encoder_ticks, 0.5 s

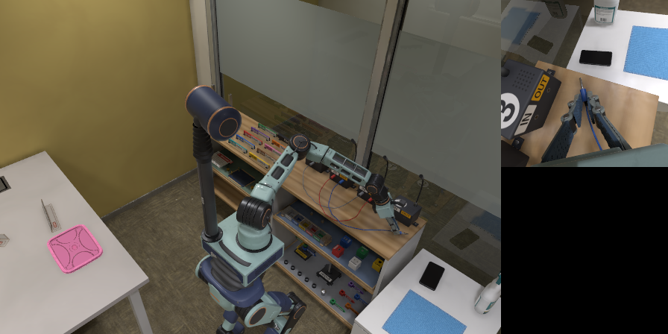R joints -19 73 -73 95 -96 -44 -19, 582 -344 27, 27 -41 -87, -85 -52 -2, 13. Torso joints 258. Base. Camera -691 -746 1351, 53 56 -63, 72 -69 -1
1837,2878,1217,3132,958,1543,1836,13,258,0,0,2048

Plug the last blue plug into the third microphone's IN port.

1826,2830,1196,3152,937,1523,1786,0,258,0,0,2048
